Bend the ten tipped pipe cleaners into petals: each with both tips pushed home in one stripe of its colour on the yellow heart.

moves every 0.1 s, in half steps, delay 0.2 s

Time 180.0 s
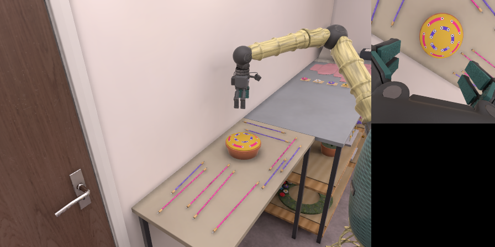C528 R556646564500600499467499406112e671584598

hold
R500496500
R500490500e500492500
R500482497e500482500
R500474497e500474500
R500468497e500468500
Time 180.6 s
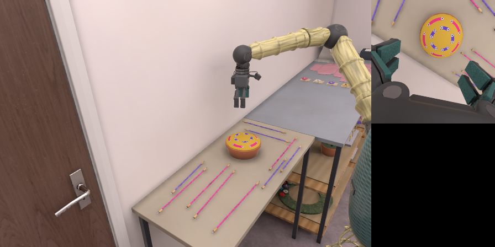C528 R556644565500600499467499406112e671582598

R500460500e500462500
R500454500e501458499
R501452499e501458499
R500454497e500458500
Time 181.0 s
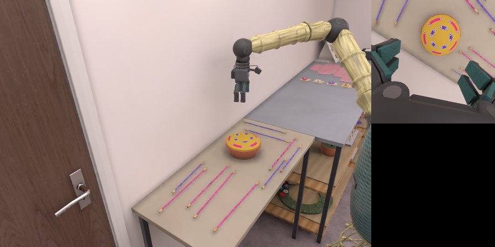C528 R556635565500600499467499406112e672574598

R499456499e499456499
R499460499e500458500
R501460499e500460500
R501458499e500460500
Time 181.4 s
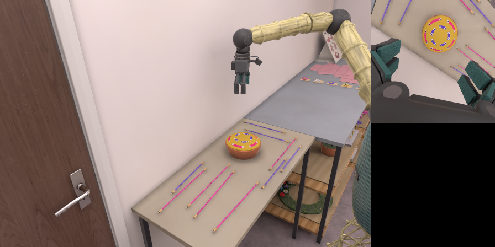C528 R556625565500600499467499406112e671564597

R500460497e500460500
R499460499e500460500
R500460500e500460500
R501460499e500460500
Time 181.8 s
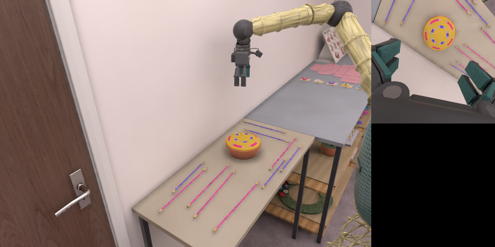C528 R556616565500600499467499406112e672555597

R500460497e500460500
R499460499e500460500
R499462499e500460500
R501460499e500460500
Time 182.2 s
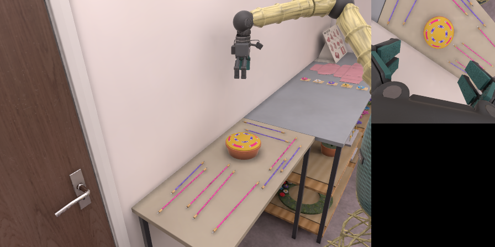C528 R556607565500600499467499406112e672546597

R501458499e500460500
R501458499e500460500
R499462499e500460500
R499460499e500460500
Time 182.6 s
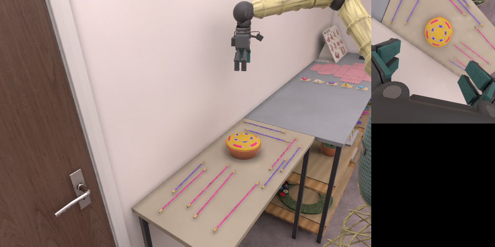C528 R556598565500600499467499406112e672537597

R500460500e500460500
R501460499e500460500
R500458497e500460500
R500458497e500460500
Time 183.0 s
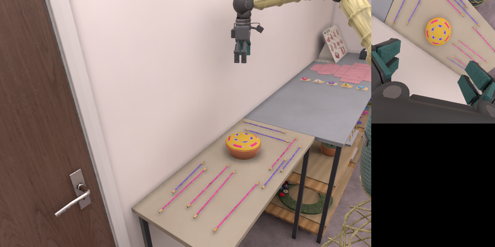C528 R556590565500600499467499406112e672528597

R499460499e500460500
R500462500e500462500
R501462499e500462500
R500462497e499462501
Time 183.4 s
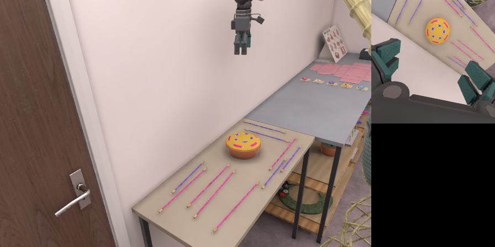C528 R556581565500600499467499406112e672520597

R500466497e499462501
R499476499e500468503
R500484500e500480503
R500492500
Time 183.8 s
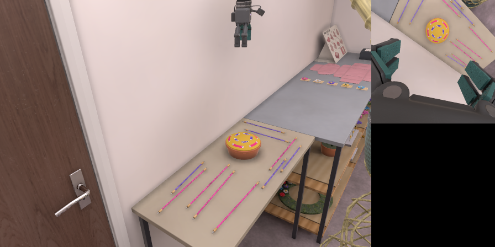C528 R556574564500600499467499406112e671511598

hold
hold
hold
hold
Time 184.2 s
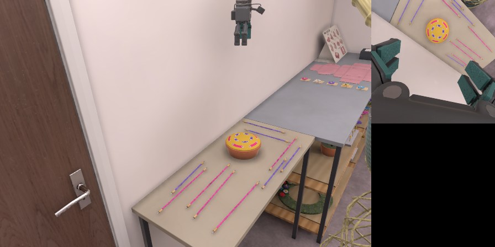C528 R556573565500600499467499406112e671511598

hold
B500500497
B500500491
B500500483
B500500474
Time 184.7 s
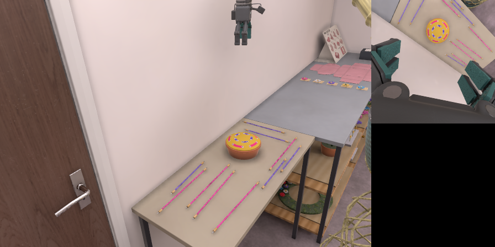C528 R557573566500600499466500406112e673511598

R504498501 B500500466
B500500459
B500500452
R501498499 B500500445
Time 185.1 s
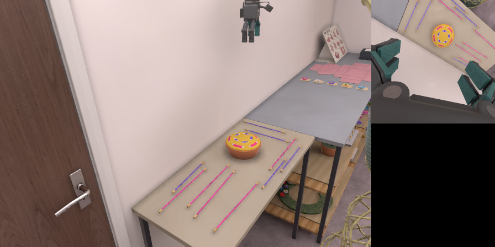C528 R572573578500600499457499410112e690511598

B500500440
B500500435
R501498499 B500500430
B500500426
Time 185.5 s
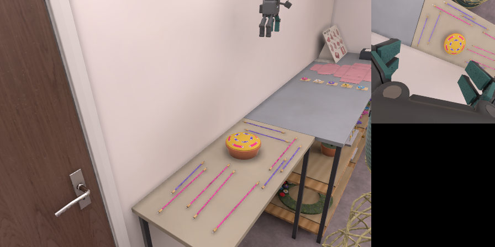C528 R601573596500600499441499419112e721511594

B500500423
B500500420
B500500419
B500500419
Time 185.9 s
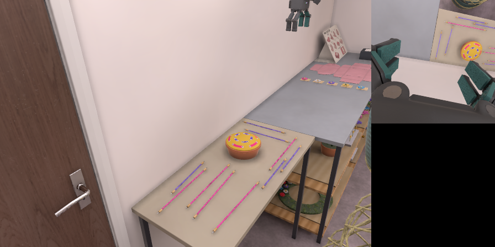C528 R648573613500600499421499438112e758511581

B500500420
B500500421
B500500423
B500500426
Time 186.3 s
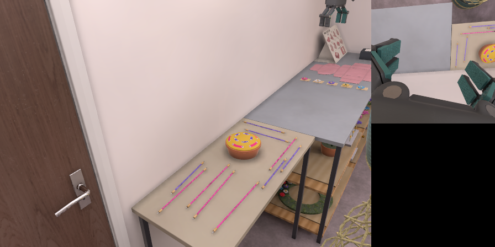C528 R688573616499600499410499456112e793511558

B500500430
B500500434
B500500440
B500500446
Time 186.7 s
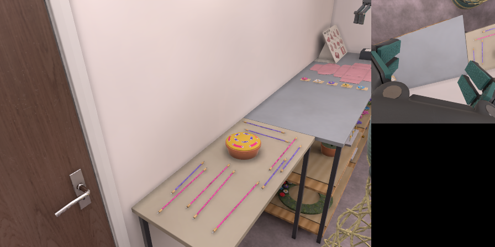C528 R728573611499600499403499477112e817511531

B500500452
B500500459
R496500501 B500500467
B500500475
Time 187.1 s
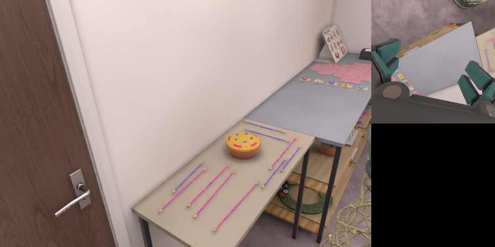C528 R756573601499600500400499493112e831511510

B500500483
R494498500 B500500491
B497500497
B487500500
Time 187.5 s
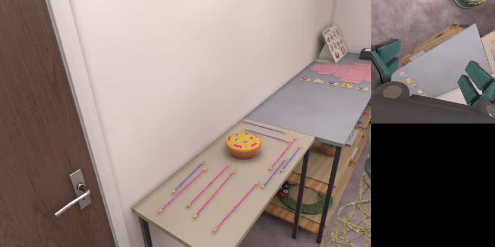C528 R763573598499600500400499498112e835511502

B474500501
B461500500
B452500500
B445500500
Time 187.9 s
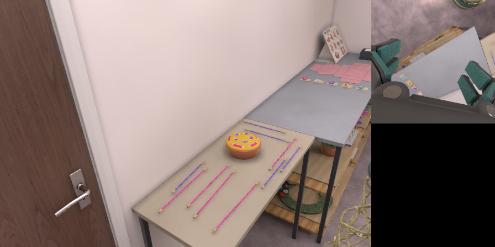C528 R764573588499600499400499498112e835510491

B441500500
B441500500
B445500500
B451500500
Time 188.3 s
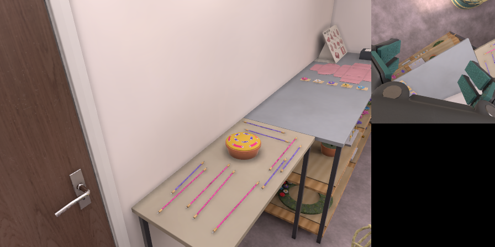C528 R764573559499600500400499498112e836510466

B461500500
B474500500
B488500500
B497500504
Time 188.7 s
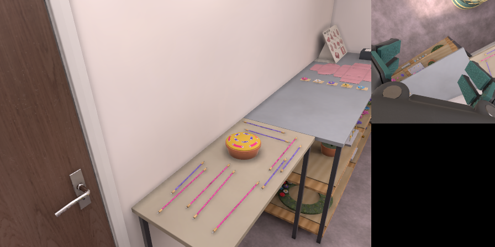C528 R764572543499600500400499498112e836510449

B500500512
B501500523
R496498499 B501500533
R493498501 B500500543
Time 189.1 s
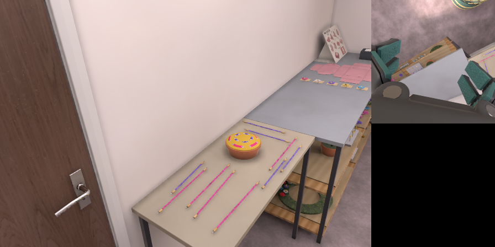C528 R756573548499600500400499493112e833511453

B500500552
R496500501 B501500559
B501500565
R496500499 B500500571
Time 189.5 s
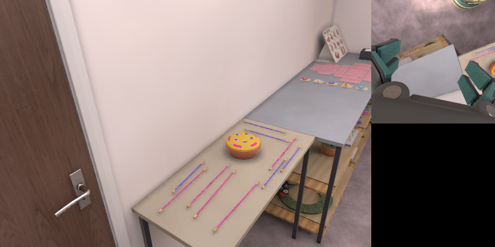C528 R731573557499600499402499479112e820510476

B500500575
B500500577
B500500578
B500500578
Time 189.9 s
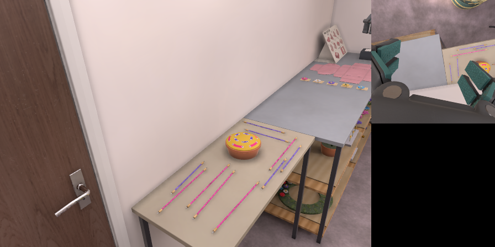C528 R689573562500600499410499457112e794510504

R499498499 B500500575
B500500572
B500500567
B500500562
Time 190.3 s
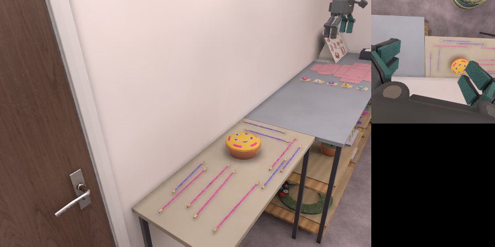C528 R642573557500600499424500435112e762510526

B500500554
B500500546
B500500537
R504498499 B500500527
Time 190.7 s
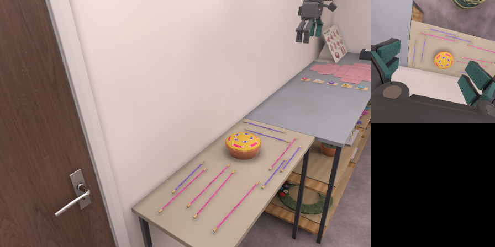C528 R616573549500600499434500425112e735510536

B500500517
R504500501
hold
hold
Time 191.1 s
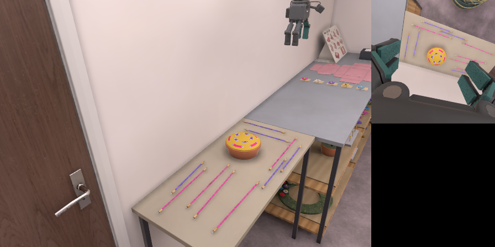C528 R607573545500600499438500421112e727510539

hold
hold
R499524499500500500471
R501552499500500500460
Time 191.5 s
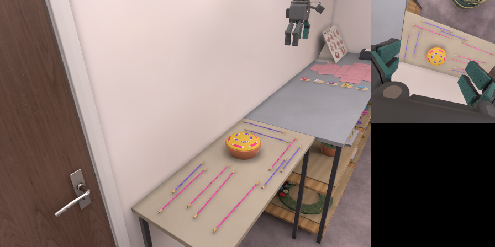C528 R607573545500600499438499421112e727510539

R500574500500500500460e497524517
R499586499500500500460e495528520
R499594499500500500474e492530520
R500600497e490530518
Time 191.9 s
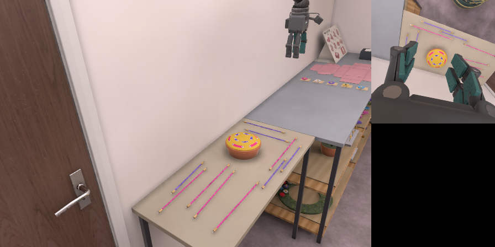C528 R607588545500600499438500422055e726515542

R500604497e486532520
R499606499e483532520
R500592500e483528517
R500572497e487522513
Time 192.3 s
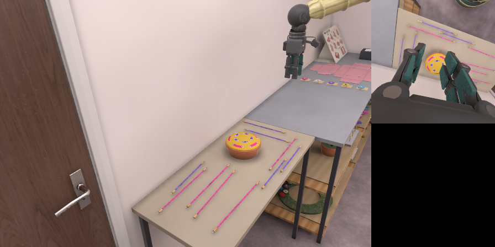C528 R607614545501600499438500422040e723522547

R500546497
R500528497
R500512497
hold
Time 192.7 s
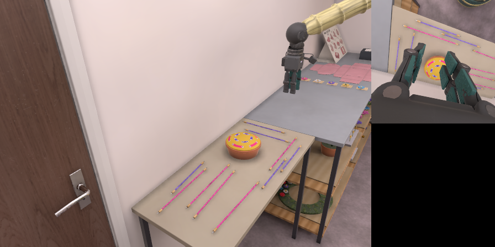C528 R608624545500600499438500422040e720525549

hold
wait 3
R497498497
hold
hold
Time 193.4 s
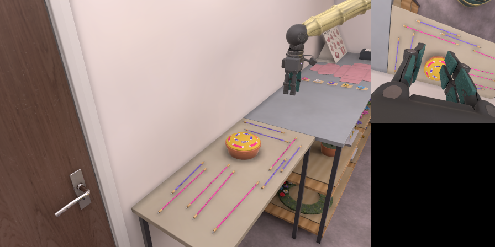C528 R607624545500600499438500422040e720525549

hold
hold
R496498496499500501500
R491498489497500503500
R487500482493498504500
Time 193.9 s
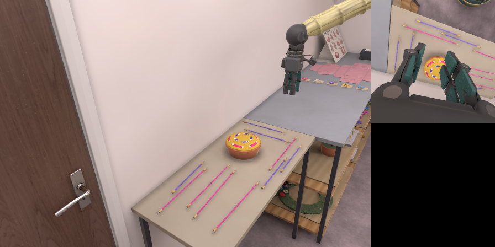C528 R607624544500600499438499422040e720525549

R483498475492498506500
R477498469490500507500e489498500
R470496462486500509500e486496500
R464494454483498512500e486498500
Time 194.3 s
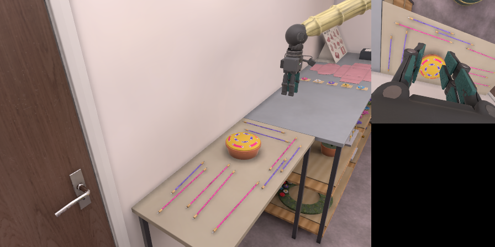C528 R602623538495600492439490422040e718525549

R460490450482498513500e487500502
R456488445480500514500e486502503
R450484440478502517500e483502503
R446480433475502517500e483502503
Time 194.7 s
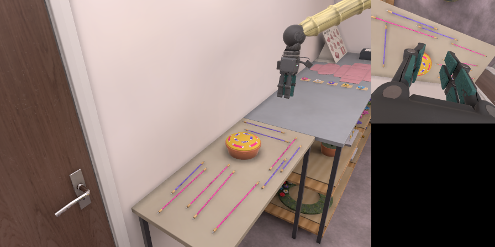C528 R594622529486597480441476423040e714524549

R441476431473504519500e479502502
R437472430472506520500e480504503
R433466429471506522500e477504503
R431462430469508523500e475504503
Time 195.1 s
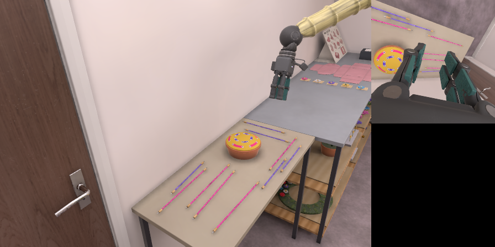C528 R581617514472589463443454432040e709524549

R429456430469512523500e475506503
R426452433469514523500e473508505
R423450439469516523500e473510505
R423448444468520522500e469510503
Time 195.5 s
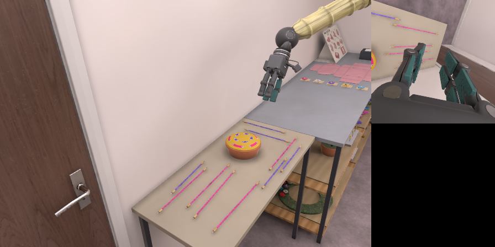C528 R565607499455573448448431449040e702525549

R423448453469524520500e469512503
R425448460471526519500e469512503
R425450465470528516500e466516503
R425456474470530513500e463516503
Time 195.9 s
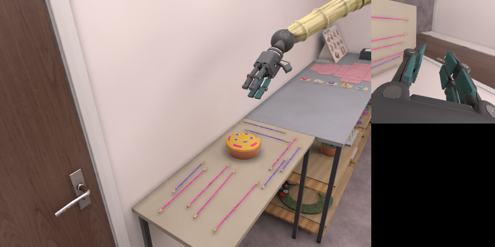C528 R548596489437552443453416475040e694526549

R428464482473532510500e463516503
R432472489475536506500e463518503
R439482494476536502500e463520503
R446490498477536497500e462522502
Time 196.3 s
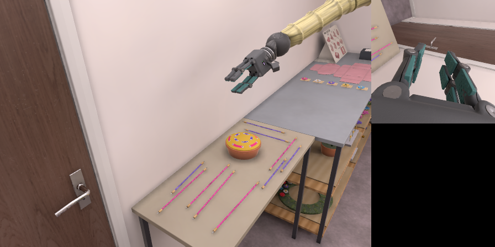C528 R532588485421537451456410503040e685528549

R451504502479538493500e460524500
R458514503481536487500e462520499
R466524500484536482500e462522499
R476534499486534478500e460522498
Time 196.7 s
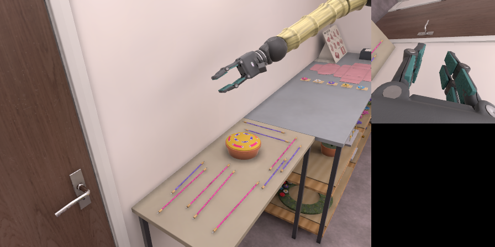C528 R520589485412537471455417532040e676531549

R486546495486530475500e460524498
R494548492488528472500e460522498
R504552484493526468500e460518495
R513552484495524465500e462518493
